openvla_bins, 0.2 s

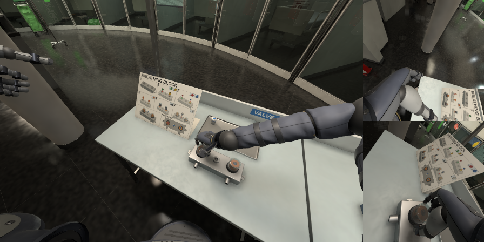R 101 138 655, 0 68 73, -51 -63 58, 39, tips 15 10 124, 15 84 126, 7 44 74, -10 40 66, -21 39 60. L -364 -123 325, 35 -4 94, 90 -25 -35, 96, tips 15 12 123, 21 -106 124, 4 -106 125, -13 -107 122, -28 -104 102. Base. Camera 662, 0 -68 -73

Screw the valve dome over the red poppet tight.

127 129 127 128 82 79 105 128 128 128 128 128 128 128 128 128 128 128 128 128 128 128 128 128 128 128 128 128 255 128 128 128 128 128 128 128 128 128 128 128 128 128 128 128 128 128 128
